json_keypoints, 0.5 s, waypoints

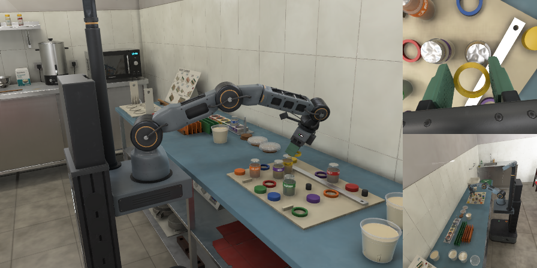R 591 -158 911, -27 37 -89, 81 59 0, 49. Base. Camera -267 -1172 1390, 40 87 -30, 90 -43 -4
{"arm": {"points": [623.6, -202.6, 1017.8, 563.4, -178.1, 911.3, 618.6, -137.4, 911.5]}, "base": [0.0, 0.0, 0.000]}

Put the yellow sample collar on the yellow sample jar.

{"arm": {"points": [631.3, -193.5, 1015.7, 575.3, -165.3, 909.2, 622.8, -130.6, 909.6]}}
